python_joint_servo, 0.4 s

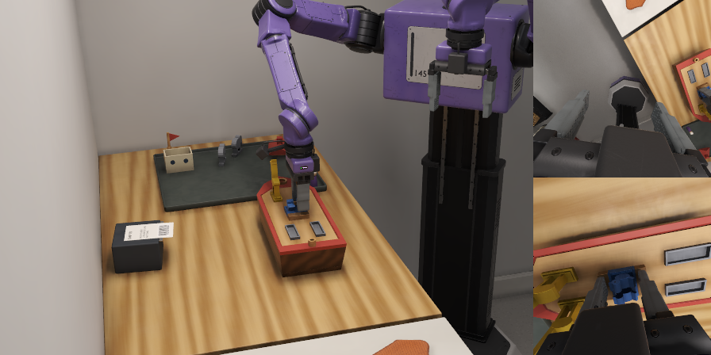R joints 118 34 35 98 -51 -60 -69, 511 -222 930, 0 0 -100, 77 64 0, 47. L joints 146 0 13 64 23 -99 42, 586 175 1246, 0 0 -100, 0 -100 0, 94. Torso joints 829. Base. Camera 1987 565 1739, -79 -47 -41, -49 87 -4
right.servo_j([2.057, 0.588, 0.609, 1.719, -0.899, -1.041, -1.196])
right.gripper.move(0.047)
left.servo_j([2.546, 0.001, 0.228, 1.118, 0.403, -1.734, 0.738])
left.gripper.move(0.094)
torso.move(0.829)
base.move(0.000, 0.000, 0.000)

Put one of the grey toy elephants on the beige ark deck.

right.servo_j([2.115, 0.610, 0.616, 1.745, -0.859, -1.095, -1.191])
left.servo_j([2.549, 0.001, 0.228, 1.118, 0.405, -1.736, 0.740])
torso.move(0.828)
